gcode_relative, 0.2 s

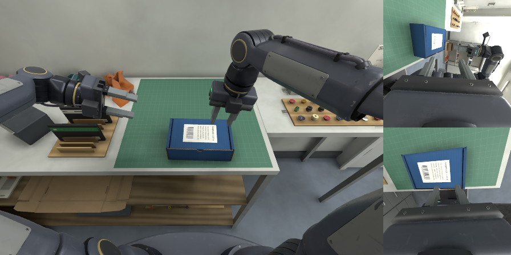R 422 -89 983, 4 16 -99, -3 -99 -16, 40. L 434 170 1026, 6 -93 -37, -1 -37 93, 59. Base. Head 0 49. Camera 50 1 1378, 66 0 -75, 0 -100 0

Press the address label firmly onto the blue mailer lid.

T1 G91 G1 X-11.5 Y-41.3 Z18.8 A0.9 B-1.1 C0.0 S50.2
T2 G91 G1 X0.1 Y-0.3 Z0.0
